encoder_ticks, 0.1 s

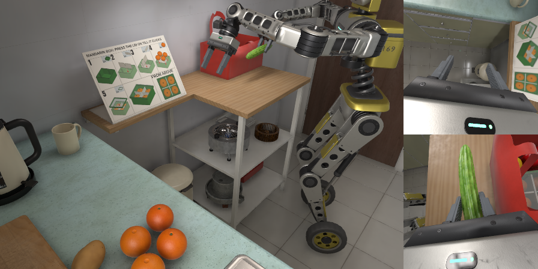R joints 96 84 -103 109 -58 52 -52, 431 -282 187, 30 62 -73, 90 -43 0, 38. L joints 97 42 -85 75 -120 96 79, 601 360 279, 34 42 -84, 78 -62 0, 75. Torso joints 415. Base. Camera 421 1410 632, 17 -84 -51, -98 -20 0
3145,3003,880,3292,1384,2644,1453,38,3156,2530,1077,2898,681,3137,2951,75,415,0,0,2048

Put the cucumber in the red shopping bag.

3193,3013,934,3270,1355,2692,1577,28,3156,2530,1077,2898,681,3137,2951,75,415,0,0,2048
